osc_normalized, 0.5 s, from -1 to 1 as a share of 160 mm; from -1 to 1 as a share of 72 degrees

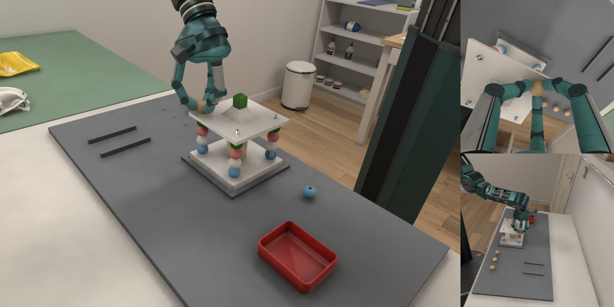R 475 252 155, 0 -1 -100, 65 -76 1, 20, tips 0 -18 152, 16 9 152, -15 9 152. Base. Camera 426 834 429, -1 -83 -56, -100 -2 5

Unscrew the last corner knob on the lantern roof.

[-0.003, -0.001, 0.001, 0.003, -0.001, 0.251, 0.66, 0.000, -0.102, 0.039, 0.123, 0.073, 0.061, -0.121, 0.074, 0.062, 0.000, 0.000, 0.000]
